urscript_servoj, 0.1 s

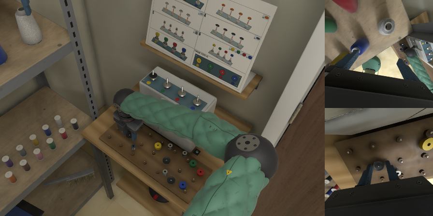R joints 93 45 -114 90 91 -67 86, 842 -307 729, 0 1 -100, -66 -75 0, 38. L joints 120 14 -104 65 -62 97 -131, 901 -9 1260, 0 0 -100, 0 -100 0, 110. Torso joints 585. Camera 178 -373 1715, 63 -6 -78, -7 -100 2
servoj([1.6160, 0.7896, -1.9961, 1.5782, 1.5955, -1.1667, 1.5013]) # right
rq_move(167) # right
servoj([2.0959, 0.2519, -1.8072, 1.1289, -1.0805, 1.6976, -2.2921]) # left
rq_move(0) # left
set_torso([0.585])

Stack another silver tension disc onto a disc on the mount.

servoj([1.6171, 0.7878, -1.9978, 1.5795, 1.5882, -1.1645, 1.5070]) # right
rq_move(174) # right
servoj([2.0956, 0.2515, -1.8072, 1.1281, -1.0805, 1.6977, -2.2926]) # left
